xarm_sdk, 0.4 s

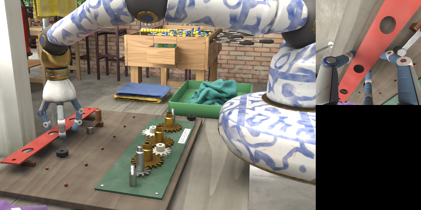R 666 6 47, 1 -1 -100, -100 -2 -1, 61, tips 0 -41 148, 32 19 147, -32 18 147. Base. Camera 170 784 397, 26 -92 -30, -96 -27 0
arm.set_servo_cartesian([666.3, 5.7, 46.6, -179.7, -0.3, -88.7])
arm.set_gripper_position(364)
arm.move_thumb(0.0, -41.1, 148.5)
arm.move_index(32.1, 18.9, 147.0)
arm.move_middle(-32.2, 18.3, 147.0)
base.move(0.0, 0.0, 0.0)

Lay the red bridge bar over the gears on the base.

arm.set_servo_cartesian([666.3, 5.8, 57.0, -179.6, -0.3, -88.7])
arm.set_gripper_position(278)
arm.move_thumb(0.0, -28.8, 145.6)
arm.move_index(26.7, 9.8, 145.0)
arm.move_middle(-27.0, 9.9, 145.0)
